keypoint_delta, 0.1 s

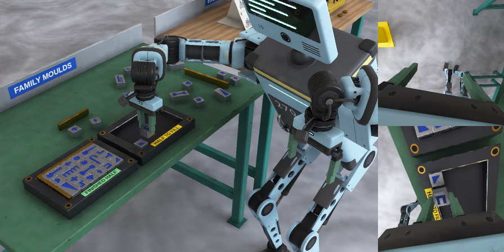R -143 902 1287, 0 100 0, -79 0 62, 35. L 296 721 866, 0 100 0, -60 0 80, 110. Base. Camera 997, 0 57 82, 100 0 0

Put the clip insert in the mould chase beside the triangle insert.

R500511501471500522527500478 L500500500 B500500500
